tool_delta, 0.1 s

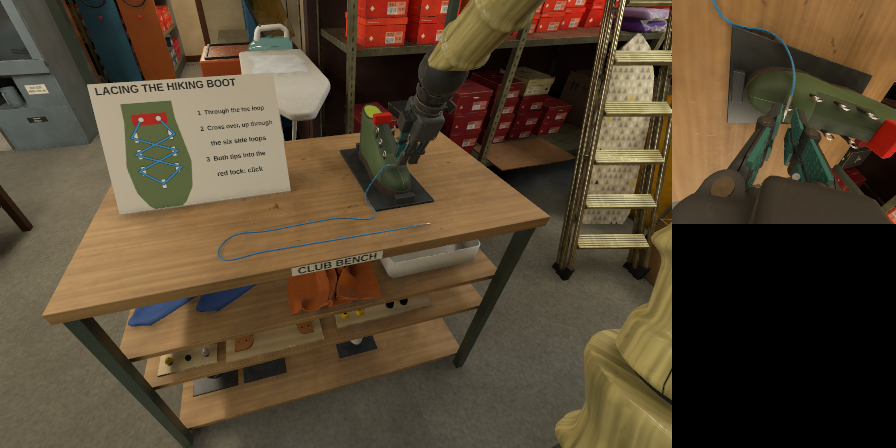R 176 358 707, -9 92 38, -21 -39 90, 15. Camera 471, 0 63 77, 100 0 0

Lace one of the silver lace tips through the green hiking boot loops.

R491500511499491501500
